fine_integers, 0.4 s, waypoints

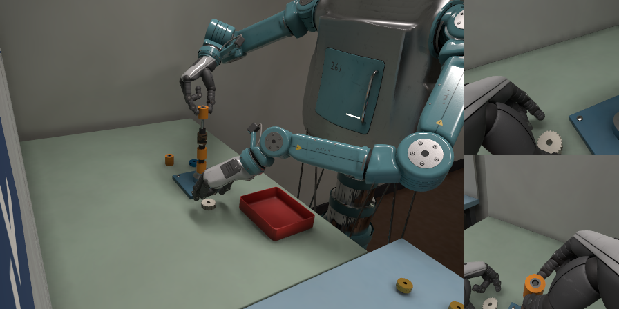R 491 -128 216, -1 50 -87, 100 1 0, 10, tips 15 29 124, 15 64 125, 7 43 65. L 522 -17 39, 0 -50 -87, -100 -1 0, 35, tips 14 -12 124, 15 -80 126, 6 -43 74. Base. Camera 892 663 514, -48 -76 -43, -86 51 6
49133,-12792,21618,-19164,-19355,-5092,951,1507,2928,12404,1511,6411,12495,665,4347,6489,52182,-1664,3850,19368,-19206,5180,3502,1411,-1185,12448,1459,-8041,12594,640,-4333,7414,0,0,0

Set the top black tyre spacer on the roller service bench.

45620,-16426,25014,-19152,-19366,-5087,0,1611,4096,12113,1690,5228,12129,665,4447,6246,50264,-4235,13028,19352,-19219,5193,1820,1530,-2315,12451,1522,-7029,12548,642,-4334,7425,14,-12,0
